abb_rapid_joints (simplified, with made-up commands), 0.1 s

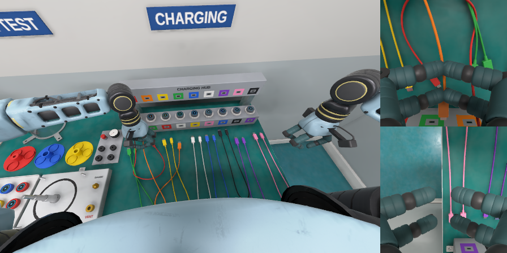R joints 89 106 -88 131 96 -101 -64, 269 -404 919, -20 0 -98, 0 100 0, 14, tips 19 -15 109, 19 15 109, -19 15 109, -19 -15 109. L joints 90 51 -102 119 98 -85 -23, 348 160 855, -24 0 -97, 0 100 -1, 0, tips 19 5 108, 19 -5 108, -19 -5 109, -19 6 109. Torso joints 643. Base. Head -6 57. Camera 121 -7 1329, 54 -5 -84, -10 -100 0
T_ROB_R: MoveAbsJ [88.8,105.6,-88.0,130.9,95.7,-100.7,-64.5], v10, fine, tool0;
T_ROB_R: g_MoveTo 14.0;
T_ROB_R: Set_thumb [18.6,-15.2,109.1];
T_ROB_R: Set_index [18.6,15.0,109.2];
T_ROB_R: Set_middle [-18.6,15.1,109.2];
T_ROB_R: Set_ring [-18.6,-15.0,109.2];
T_ROB_L: MoveAbsJ [90.1,50.5,-101.7,118.8,97.6,-84.8,-23.1], v10, fine, tool0;
T_ROB_L: g_MoveTo 0.0;
T_ROB_L: Set_thumb [18.6,4.8,107.8];
T_ROB_L: Set_index [18.6,-4.9,108.4];
T_ROB_L: Set_middle [-18.6,-5.5,108.8];
T_ROB_L: Set_ring [-18.6,5.8,108.8];
Set_torso [643.1];
Set_base [0.0,0.0,0.0];
Set_head [-5.7,57.4];

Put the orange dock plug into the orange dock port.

T_ROB_R: MoveAbsJ [88.8,105.5,-88.0,130.8,95.6,-100.7,-64.5], v10, fine, tool0;
T_ROB_R: g_MoveTo 14.2;
T_ROB_R: Set_thumb [18.6,-15.3,109.1];
T_ROB_R: Set_index [18.6,14.9,109.4];
T_ROB_R: Set_middle [-18.6,14.9,109.4];
T_ROB_R: Set_ring [-18.6,-14.9,109.4];
T_ROB_L: MoveAbsJ [88.5,52.5,-102.8,114.7,95.7,-84.5,-29.0], v200, fine, tool0;
T_ROB_L: Set_thumb [18.6,-5.2,99.9];
T_ROB_L: Set_index [18.6,11.1,93.9];
T_ROB_L: Set_middle [-18.6,10.5,93.3];
T_ROB_L: Set_ring [-18.6,-10.8,93.3];
